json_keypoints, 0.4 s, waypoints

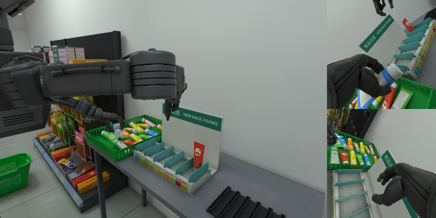R 553 -222 277, 3 10 -99, 73 67 9, 31, tips 12 17 105, 20 61 106, 5 62 106, -8 34 55, -18 33 50. L 454 50 158, 35 -15 -93, -79 49 -37, 33, tips 12 -16 104, 20 -61 105, 5 -63 105, -9 -35 47, -18 -36 43. Base. Camera -7 -740 535, 69 67 -28, 70 -71 1
{"right": {"points": [548.5, -234.6, 396.4, 533.7, -239.6, 274.7, 571.4, -205.0, 279.6], "thumb": [12.3, 17.5, 104.6], "index": [20.4, 61.2, 105.7], "middle": [5.0, 61.6, 105.7], "ring": [-8.3, 33.7, 55.4], "little": [-18.3, 32.8, 50.0]}, "left": {"points": [412.1, 67.9, 269.6, 432.6, 63.1, 148.5, 474.6, 37.0, 168.4], "thumb": [12.2, -16.2, 104.5], "index": [20.2, -61.4, 105.2], "middle": [5.1, -62.9, 105.3], "ring": [-8.5, -35.2, 47.0], "little": [-18.3, -35.7, 42.8]}, "base": [0.0, 0.0, 0.000]}

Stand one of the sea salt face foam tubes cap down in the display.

{"right": {"points": [522.1, -157.9, 439.3, 511.6, -163.1, 317.1, 529.2, -115.2, 324.5], "thumb": [12.5, 17.3, 104.7], "index": [20.4, 61.3, 105.7], "middle": [5.0, 61.7, 105.7], "ring": [-8.3, 33.7, 55.0], "little": [-17.9, 32.8, 49.3]}, "left": {"points": [387.9, 72.7, 275.4, 447.4, 53.2, 171.2, 463.0, 25.0, 192.5], "thumb": [13.8, -38.2, 98.5], "index": [18.9, -50.1, 102.5], "middle": [5.0, -51.3, 102.2], "ring": [-8.6, -35.4, 46.8], "little": [-18.0, -35.7, 42.8]}}
